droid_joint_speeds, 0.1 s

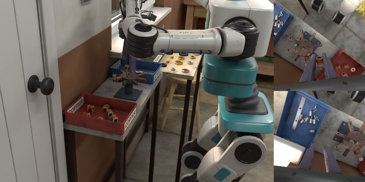R joints 110 28 -109 99 -80 77 -121, 487 -114 135, 12 -2 -99, -15 99 -3, 30. L joints 90 24 -78 101 93 -101 115, 424 67 159, 0 0 -100, -61 79 0, 21. Torso joints 326. Base. Camera 211 1196 619, 14 -88 -44, -98 -18 4

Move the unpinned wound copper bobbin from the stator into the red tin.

[-0.14, -0.67, 0.21, -0.67, 0.21, 0.22, -0.65, 0.77, -0.14, 0.56, 0.01, -0.16, -0.16, 0.04, -0.74, 1.00, 0.000, 0.000, 0.000, 0.00]
